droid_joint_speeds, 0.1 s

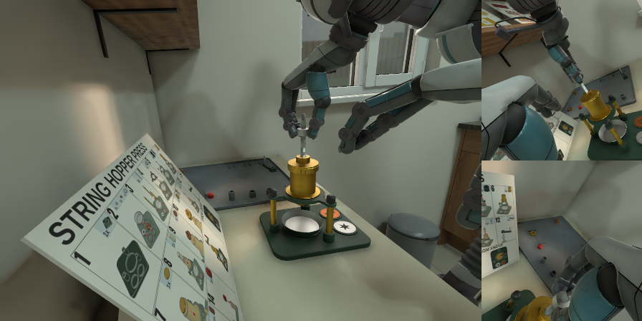R joints 132 21 -115 118 83 -97 149, 594 -26 258, 1 1 -100, 55 -83 0, 18, tips 21 38 153, 34 77 154, 9 77 154. L joints -19 110 15 133 44 2 41, 536 192 235, 26 -36 -90, -51 73 -44, 119, tips 21 14 152, 30 -130 154, 6 -130 154. Torso joints 517. Base. Camera 742 435 344, -1 -95 -30, -100 4 -7

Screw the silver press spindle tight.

[-0.06, -0.13, -0.04, -0.26, 0.41, -0.16, 0.52, 0.97, 0.000, 0.000, 0.000, 0.000, 0.000, 0.000, 0.000, 0.000, 0.000, -0.09, -0.01, 0.06, -0.01, -0.01, -0.01, -0.01, 0.00, 0.000, 0.000, 0.000, 0.000, 0.000, 0.000, 0.000, 0.000, 0.000, 0.009, 0.000, 0.000, 0.00]
